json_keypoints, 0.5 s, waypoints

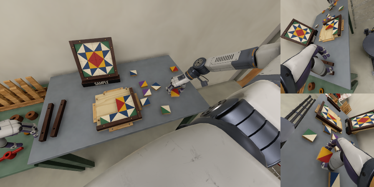R 354 -485 862, 0 0 -100, 52 86 0, 49, tips 15 15 124, 24 79 125, 7 79 125, -10 40 61, -21 40 55. L 479 270 961, 0 1 -100, -26 97 1, 38, tips 15 -20 125, 24 -74 125, 6 -73 125, -10 -40 66, -21 -39 59. Base. Head -35 52. Camera 111 -42 1433, 50 -35 -79, -57 -82 0
{"right": {"points": [353.4, -485.0, 982.3, 335.6, -514.9, 862.4, 371.5, -455.6, 862.2], "thumb": [15.0, 14.6, 124.1], "index": [24.0, 78.8, 125.3], "middle": [6.5, 79.0, 124.9], "ring": [-9.8, 40.0, 61.3], "little": [-20.9, 39.7, 55.4]}, "left": {"points": [479.2, 269.6, 1081.5, 471.7, 298.5, 961.7, 486.6, 242.3, 961.3], "thumb": [14.8, -20.3, 124.5], "index": [23.6, -73.6, 125.3], "middle": [6.2, -73.1, 124.9], "ring": [-9.7, -40.1, 65.9], "little": [-20.9, -38.8, 59.5]}, "base": [0.0, 0.0, 0.000], "head": [-0.603, 0.915]}

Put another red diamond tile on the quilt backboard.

{"right": {"points": [394.6, -368.5, 991.0, 381.4, -392.1, 870.9, 407.0, -343.6, 871.1], "thumb": [15.4, 27.8, 122.3], "index": [23.5, 71.6, 124.6], "middle": [6.3, 71.5, 123.3], "ring": [-9.8, 40.9, 57.6], "little": [-21.3, 41.1, 51.6]}, "left": {"points": [479.4, 269.7, 1081.3, 471.8, 298.6, 961.5, 486.7, 242.4, 961.1], "thumb": [14.9, -20.2, 124.5], "ring": [-9.8, -40.2, 65.9], "little": [-20.7, -38.7, 59.5]}, "base": [0.0, -0.1, 0.000], "head": [-0.601, 0.916]}
